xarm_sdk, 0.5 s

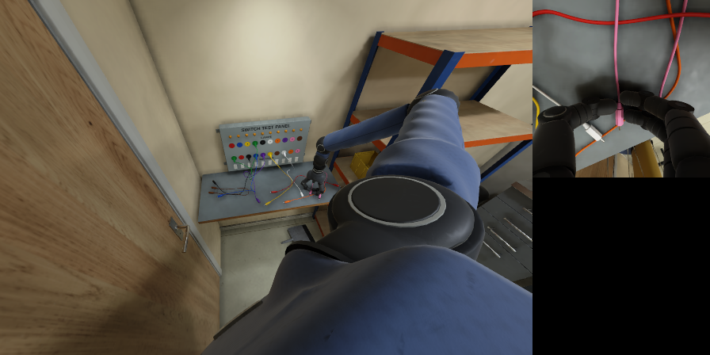R 430 -788 2, -2 7 -100, -95 -32 0, 6, tips 0 -18 158, 15 7 159, -15 15 159. Base. Head -44 46. Camera 110 -67 913, 49 -48 -73, -70 -72 0
arm.set_servo_cartesian([430.5, -788.4, 2.2, 179.9, 4.0, -71.2])
arm.set_gripper_position(34)
arm.move_thumb(0.0, -17.9, 158.3)
arm.move_index(15.2, 6.7, 159.2)
arm.move_middle(-15.2, 15.0, 159.4)
base.move(0.0, 0.0, 0.0)
head.move(-44.2, 46.3)

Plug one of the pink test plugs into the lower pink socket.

arm.set_servo_cartesian([431.0, -787.9, -0.2, 180.0, 4.1, -71.0])
arm.set_gripper_position(0)
arm.move_thumb(0.0, 3.7, 145.1)
arm.move_index(15.2, -9.1, 149.1)
arm.move_middle(-15.2, -1.2, 150.4)
